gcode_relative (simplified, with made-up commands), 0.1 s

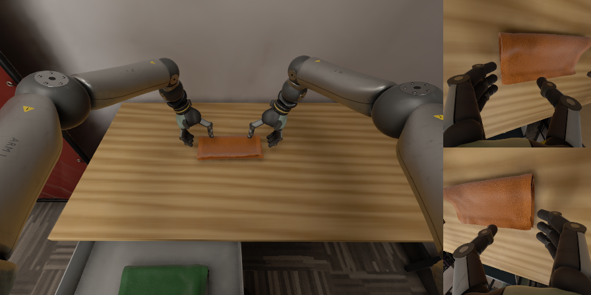R 688 -157 868, 0 32 -95, -1 -95 -32, 70, tips 0 -45 145, 23 43 147, 0 43 147, -23 43 146. L 690 86 870, 1 -32 -95, 0 -95 32, 70, tips 0 45 145, 23 -43 147, 0 -43 147, -23 -43 147. Base. Head 0 49. Camera 135 0 1442, 66 0 -75, 0 -100 0

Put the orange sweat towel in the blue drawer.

T1 G91 G1 X2.9 Y0.9 Z-4.8 A0.0 B0.0 C0.0 S70.9
T2 G91 G1 X1.7 Y-0.7 Z-4.8 A0.0 B0.0 C0.0 S70.7
